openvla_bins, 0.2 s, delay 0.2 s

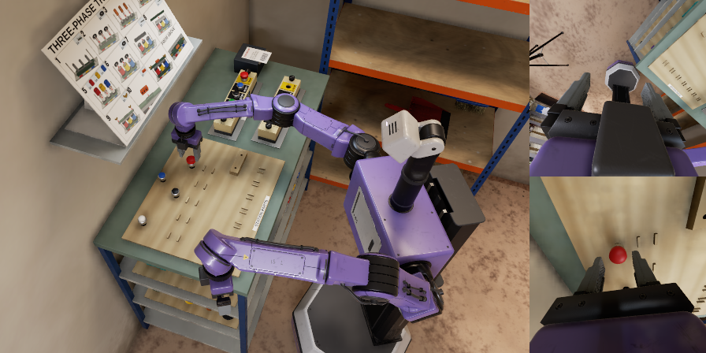R -271 -79 1679, -2 59 81, 95 27 -17, 50. L -104 277 1129, -3 59 81, -18 -80 58, 94. Base. Camera 1397, 3 -59 -81

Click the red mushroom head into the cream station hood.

128 134 138 128 128 128 135 128 128 128 128 128 128 255 128 128 128
